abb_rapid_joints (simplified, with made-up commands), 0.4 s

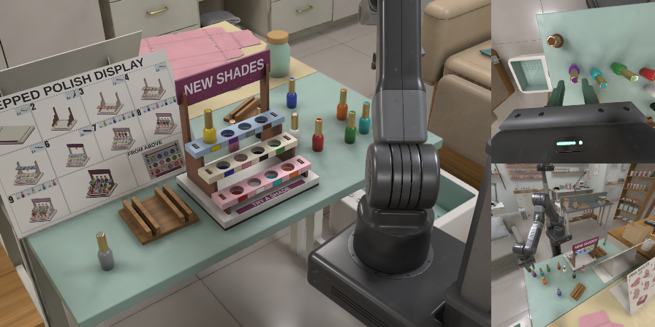R joints 46 52 69 0 59 -40, 425 -473 119, 0 0 -100, 11 99 0, 33. Torso joints 539. Base. Camera -408 765 921, 62 -53 -58, -67 -74 -3
MoveAbsJ [46.1,52.1,68.8,-0.2,59.1,-39.6], v10, fine, tool0;
g_MoveTo 33.1;
Set_torso [538.7];
Set_base [0.0,0.0,0.0];

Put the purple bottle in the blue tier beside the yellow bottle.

MoveAbsJ [45.9,53.1,69.4,-0.2,57.6,-39.0], v20, fine, tool0;
Set_base [-0.1,-0.1,0.0];
